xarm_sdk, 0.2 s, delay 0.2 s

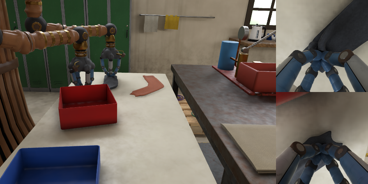R 319 170 29, 0 0 -100, -77 63 0, 1, tips 0 -10 178, 7 1 180, -2 10 176, -13 2 178. L 391 476 28, -1 0 -100, 27 -96 0, 4, tips 0 11 178, 12 0 179, -1 -13 180, -10 -1 178. Camera 740 -857 442, -11 92 -36, 99 13 3
right.set_servo_cartesian([318.6, 170.2, 28.7, 179.8, 0.1, -129.4])
right.set_gripper_position(4)
right.move_thumb(0.0, -10.1, 178.2)
right.move_index(7.1, 1.0, 179.6)
right.move_middle(-1.5, 10.4, 176.2)
right.move_ring(-13.0, 1.7, 177.8)
left.set_servo_cartesian([390.6, 476.1, 28.4, 180.0, 0.3, 15.8])
left.set_gripper_position(17)
left.move_thumb(0.0, 10.7, 178.5)
left.move_index(12.2, -0.5, 179.4)
left.move_middle(-0.5, -12.8, 180.0)
left.move_ring(-10.3, -0.6, 178.3)

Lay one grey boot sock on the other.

right.set_servo_cartesian([310.4, 163.2, 47.0, 180.0, 0.1, -129.4])
right.set_gripper_position(295)
right.move_thumb(0.0, -43.1, 178.7)
right.move_index(40.9, 0.1, 178.0)
right.move_middle(0.1, 44.9, 178.4)
right.move_ring(-44.6, 0.2, 178.7)
left.set_servo_cartesian([384.1, 492.9, 52.0, 179.9, 0.3, 15.9])
left.set_gripper_position(299)
left.move_thumb(0.0, 44.0, 179.2)
left.move_index(45.0, 0.3, 178.4)
left.move_middle(-0.1, -45.0, 178.4)
left.move_ring(-45.2, 0.3, 179.0)
